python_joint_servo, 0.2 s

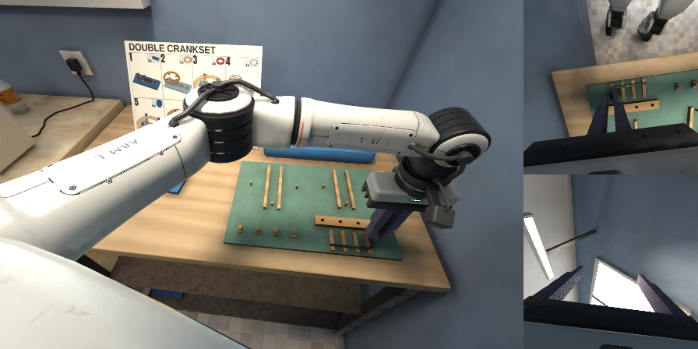R joints 167 -6 147 8 88 57 -124, 384 -15 1883, 63 71 32, 44 2 -90, 128. L joints 84 -9 -91 65 -96 88 -89, 455 -110 914, 1 0 -100, -29 96 -1, 13. Torso joints 391. Base. Head 22 48. Camera 143 30 1359, 62 26 -74, 38 -92 0
right.servo_j([2.915, -0.110, 2.571, 0.144, 1.541, 1.000, -2.173])
right.gripper.move(0.128)
left.servo_j([1.471, -0.155, -1.581, 1.136, -1.669, 1.528, -1.553])
left.gripper.move(0.013)
torso.move(0.391)
base.move(0.000, 0.000, 0.000)
head.move(0.391, 0.836)

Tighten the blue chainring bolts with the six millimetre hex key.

right.servo_j([2.916, -0.110, 2.572, 0.146, 1.541, 1.001, -2.174])
left.servo_j([1.453, -0.159, -1.597, 1.134, -1.678, 1.517, -1.549])
